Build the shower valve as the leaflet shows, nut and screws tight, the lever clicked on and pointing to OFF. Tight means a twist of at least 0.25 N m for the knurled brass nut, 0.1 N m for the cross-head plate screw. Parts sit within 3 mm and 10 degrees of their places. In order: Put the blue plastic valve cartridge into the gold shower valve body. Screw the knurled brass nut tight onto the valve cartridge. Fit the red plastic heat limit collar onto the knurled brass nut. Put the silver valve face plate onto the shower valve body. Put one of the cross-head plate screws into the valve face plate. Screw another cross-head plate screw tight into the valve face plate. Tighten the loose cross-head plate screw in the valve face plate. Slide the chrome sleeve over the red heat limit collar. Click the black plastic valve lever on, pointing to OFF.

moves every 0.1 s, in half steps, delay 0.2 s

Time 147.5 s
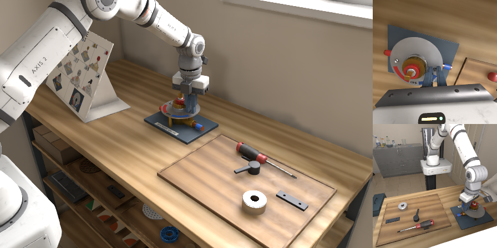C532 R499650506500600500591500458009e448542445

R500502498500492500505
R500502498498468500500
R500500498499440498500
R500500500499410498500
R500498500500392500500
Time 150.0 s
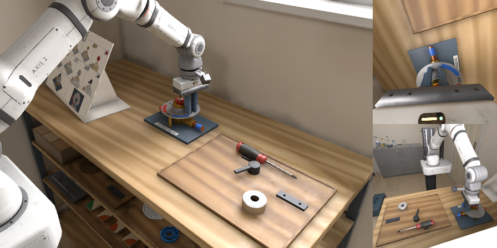C532 R499650506500600500426500432014e448542445

R500498498498382500500
R500498500499386498500
R500498500500404498500
R498500500500426500500
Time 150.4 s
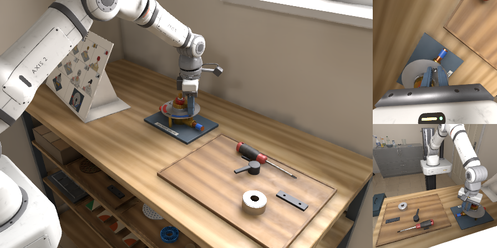C532 R499650506500600500504500400014e448542445

R500500500500458500500
R500500500
hold
hold
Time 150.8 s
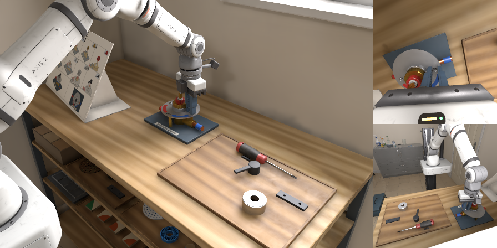C532 R499650506500600500555500417014e448542445

R500500500500500500486
hold
hold
hold
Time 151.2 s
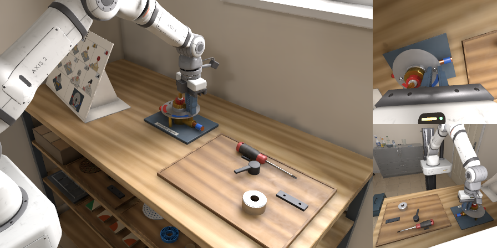C532 R499650506500600500556500417011e448542445

R500500498500506500500
R500500498500532500500
R500500498500562500500
R500500498500590500500
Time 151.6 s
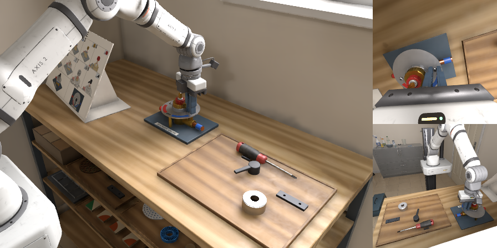C532 R499650506500600500555500416009e448542445

R500500500501608502500
R500500500501616502500
R500500500501618502500
R500500500502618500500
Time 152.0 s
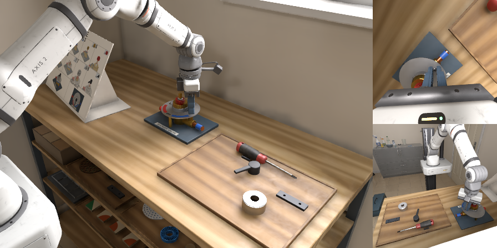C532 R499650506500600500497500400009e448542445

R500500502502618500500
R500500502502618500500
R500500502501618502500
R501500502501618502500
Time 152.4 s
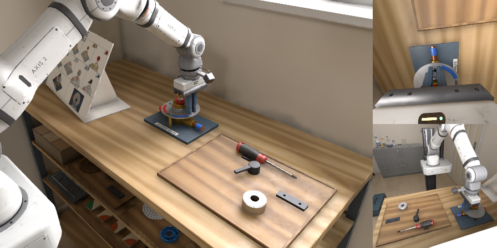C532 R499650505500600500422500437009e448542445

R501500502502618500500
R501500502502618500500
R503500503502618500500
R503500503502618500500
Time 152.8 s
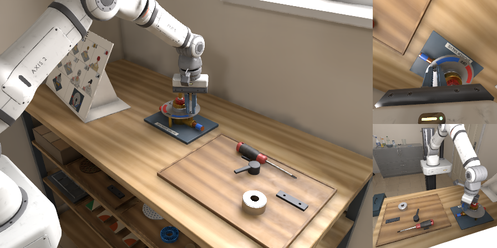C532 R499650505500600500404500529009e448542445

R503500503502620500500
R504500501502620500500
R504500501502618500500
R504500501502618500500
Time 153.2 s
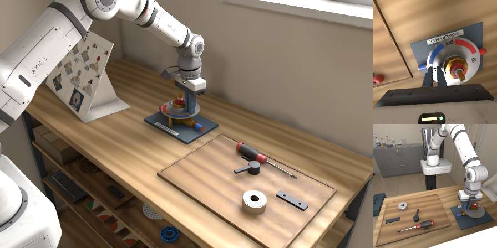C532 R498650505500600499461501592009e448542445

R504500501502618499500
R504500499502618499500
R504500499502618500500
R504500499502618500500
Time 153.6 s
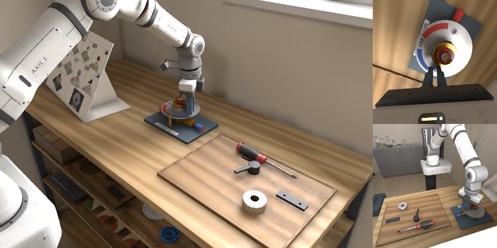C532 R499650506500600499545501589009e448542445

R504500499502620500500
R505500497500620500500
R503500497500614500500
R503500497500596500500
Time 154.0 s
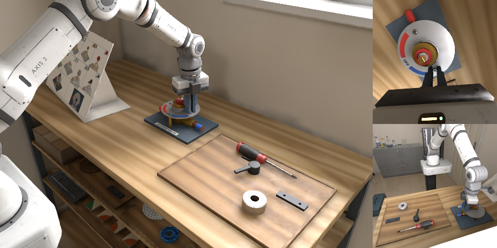C532 R499650506500600500594500533009e448542445

R503500497500572500500
R500500498500540500500
R500500498500516500500
hold
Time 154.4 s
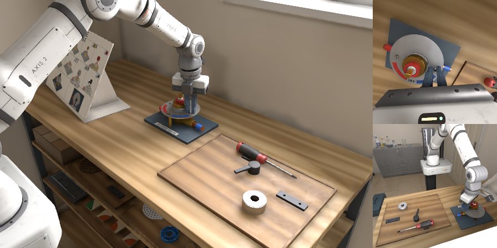C532 R499650506500600500593500464009e448542445

hold
R500500498500498500510
R500500498500492500505
R500500498500470500500
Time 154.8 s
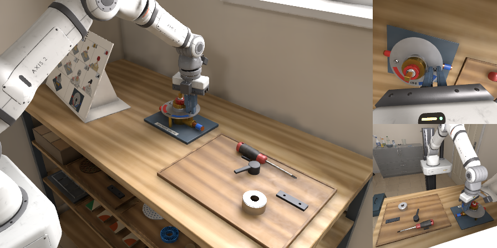C532 R499650506500600500591500458009e448542445

R500500498498444500500
R496498499498418500500
R500498500500398498500
R502498500500390498500
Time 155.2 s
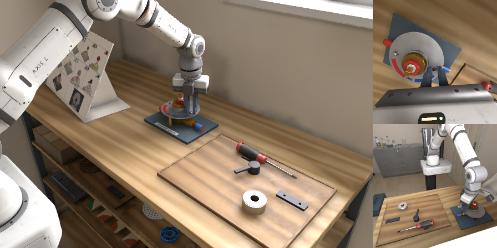C532 R499650506500600500599500485014e448542445

R500500500499390498500
R498500500498390500500
R498500500498390500500
R500500500498390500500
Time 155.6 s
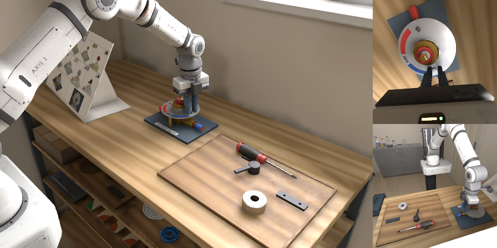C532 R499650506500600500573500568014e448542445

R500498500500390498500
R500498500500390498500
R500498498498390500500
R500500500498390500500
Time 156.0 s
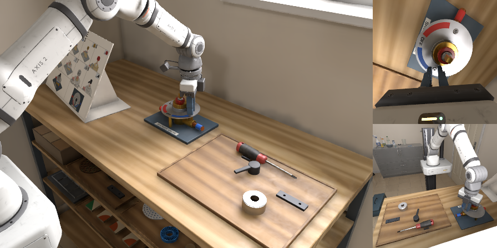C532 R499650506500600500511499599014e448542445

R500502500498390500500
R500500500500390498500
R500498500500390498500
R500498500499390498500
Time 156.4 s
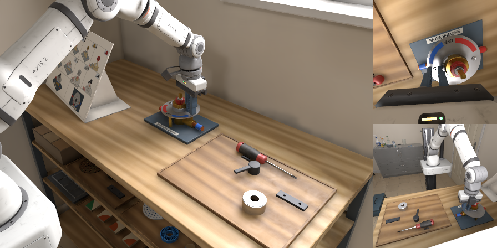C532 R499650506500600500436500577014e448542445

R500500498499390498500
R498500500498390500500
R498498500498392500500
R500500500499410498500
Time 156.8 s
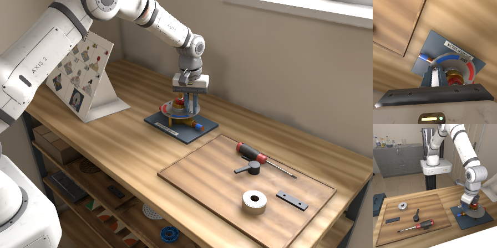C532 R499650506500600500400500496014e448542445

R500500500500432498500
R500498500500462500500
hold
R500500500500498500500
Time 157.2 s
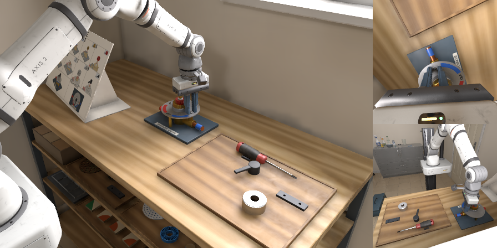C532 R499650506500600500414500449014e448542445

hold
hold
R500500500500500500486
hold
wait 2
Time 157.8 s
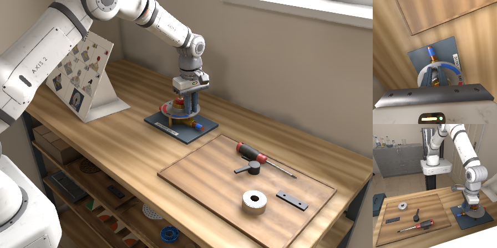C532 R499650506500600500415500447013e448542445

R502498500500506500500
R502498500500528500500
R502498500502556500500
R502498500502582500500
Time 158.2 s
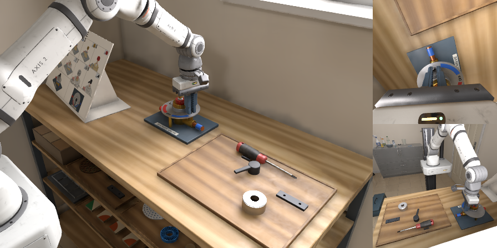C532 R499650506500600500415500448009e448542445

R502498500502600500500
R502498500500608500500
R502498500502608500500
R502498500502608500500
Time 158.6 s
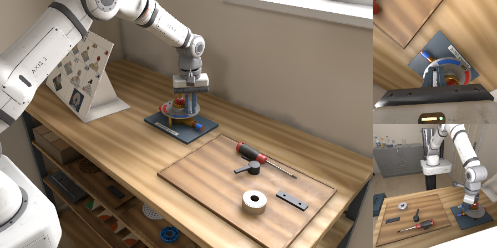C532 R499650506500600500400500500009e448542445

R502498500502610500500
R502498500501610502500
R502498500501608502500
R502498500502608500500
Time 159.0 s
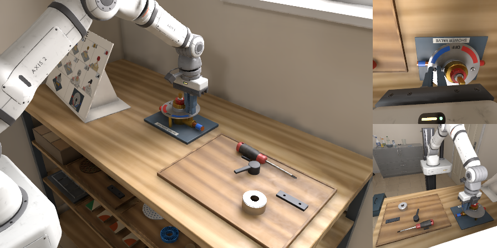C532 R499650506500600500429501571009e448542445

R502498500502610500500
R502498500502610500500
R502498500502608500500
R502498500502608500500
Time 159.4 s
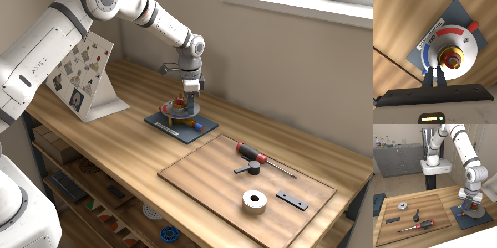C532 R499650506500600500511501599009e448542445

R502498500502606500500
R502498500502590500500
R502498499500568500500
R502498499500538500500
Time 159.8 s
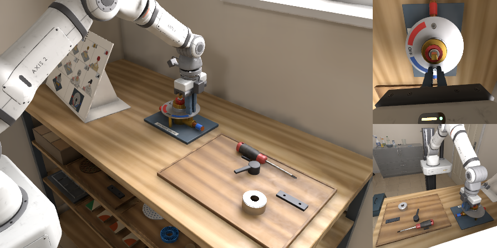C532 R499650506500600500571500570009e448542445

hold
hold
R502498499500524498500
R502498499500548498500
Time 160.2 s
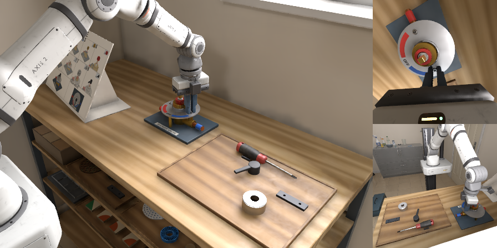C532 R499650506499600500590501544009e448542445

R502500499500556500500
R502500499500552500500
R502498500500532500500
R502498500500512500500
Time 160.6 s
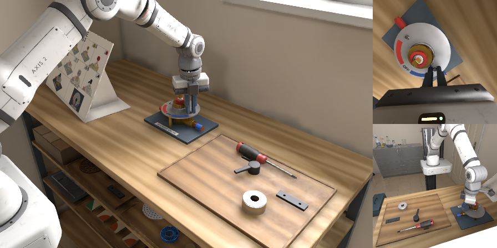C532 R499650506500600500598500518009e448542445

hold
hold
R502500500500524498500
R502500500500548498500
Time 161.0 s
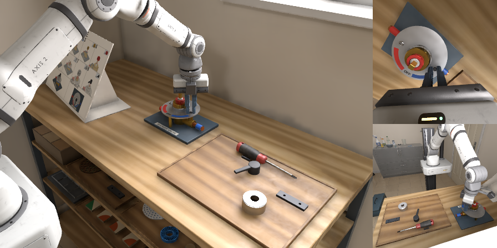C532 R499650506500600500600500504009e448542445

R502498500500556500500
R502498500502552500500
R502500500502534500500
hold
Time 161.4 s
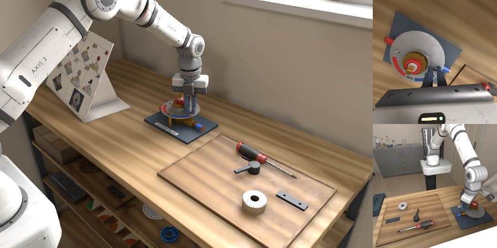C532 R499650506500600500596500472009e448542445

hold
R502500499498498500510
R502500499499498498505
hold
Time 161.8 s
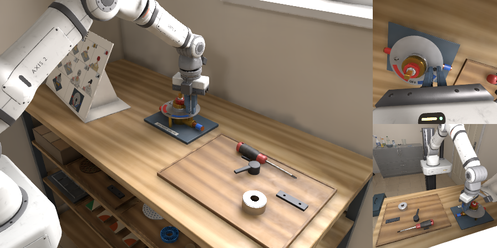C532 R499650506500600500593500463009e448542445

R500498500500500500500
R498494500
R498476500
R500450498
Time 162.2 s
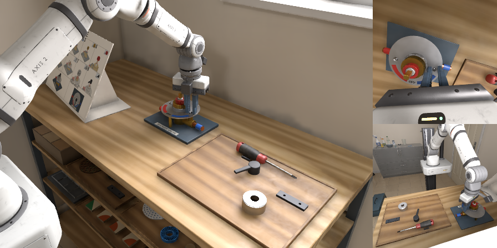C532 R499650506500600500593500463014e448542445

R501422496
R504408484504500501500
R513426448512500509500
R524458411519500515500
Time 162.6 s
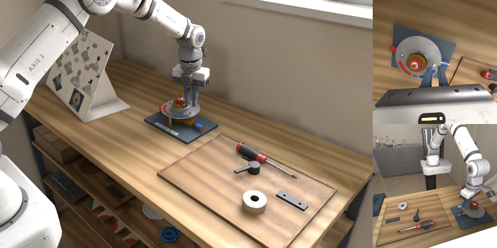C532 R499638505500600500593500463014e445535440

R533484393528500519500
R533494393536500520500
R535500393540502512500
R538502392540506506500
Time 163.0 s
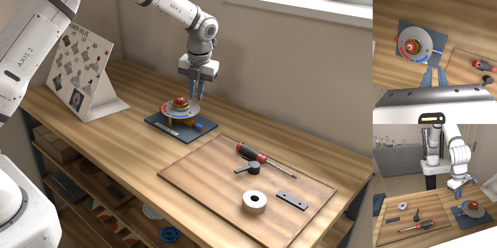C532 R504630490491599514592514464014e447527428

R538504392539510500500
R540504390537512493500
R544504390533516484500
R544506390528520478500
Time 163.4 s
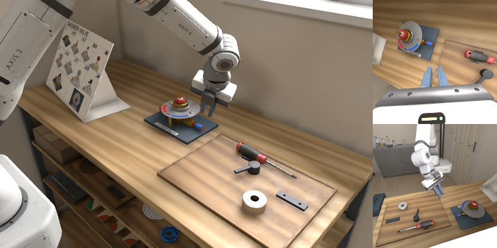C532 R511630467486589543589530466014e452521409

R544506390521522474500
R547506388516524471500
R546508390508524469500
R543508393502522469500
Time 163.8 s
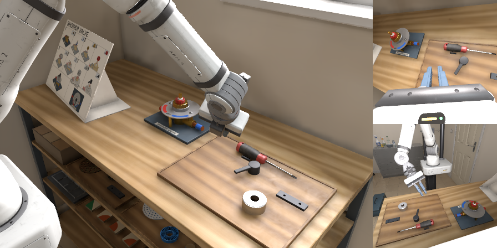C532 R521631444506578562588525460014e454518394

R537506404498520475500
R532504415495518478500
R526504430496514484500
R522504446496512491500
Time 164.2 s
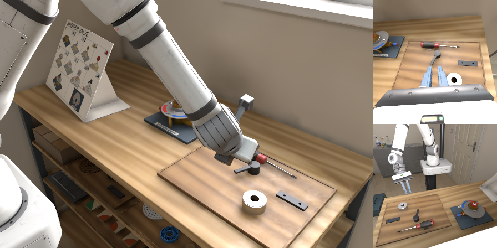C532 R530633421532572562584508446014e454516383

R516504461497508495500
R509502471499506498500
R504500484
R501500494
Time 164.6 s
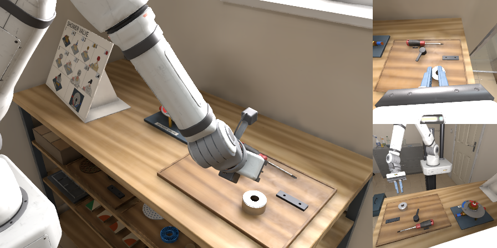C532 R535634409544570556579500439014e454517378

hold
hold
hold
R504518507500500502540
R510538517500500502540
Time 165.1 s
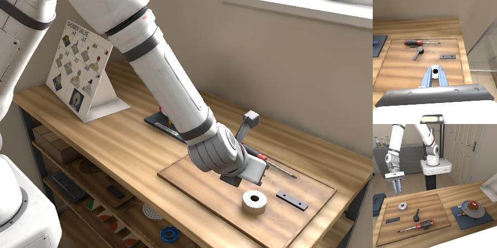C532 R536634407545570556578500438014e454517377

R517558523500500500540
R517566523500500498540
R514568520500500500540
R509564513500502500532
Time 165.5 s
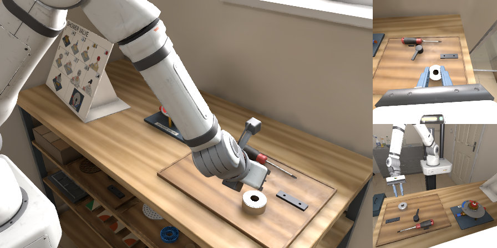C532 R538641410544570556578500438031e460521379

R504554507
R501544502
R500534500
R500524498500500502500
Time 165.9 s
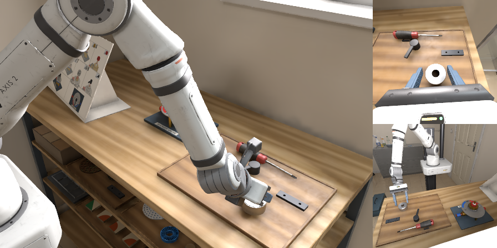C532 R540655413545570555578500437067e469531380

R500512500
hold
hold
hold
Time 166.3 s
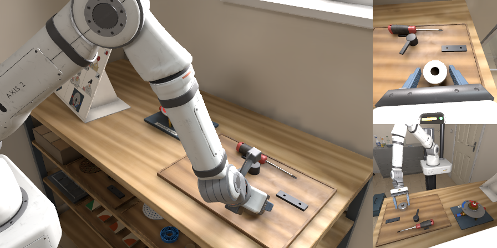C532 R540660413544571555578501437072e472535380

R500498498500500500460
R500498500500500500460
R500500500500500500460
R498500500500500500460
R500500500500500500490
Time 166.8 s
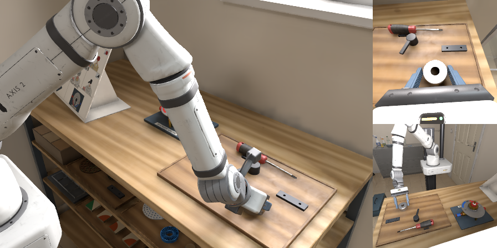C532 R540660413544571555578501437059e472534380

R500500500500500500490
R500488500498500500490
R500464502499500498500
R489446520500496498500
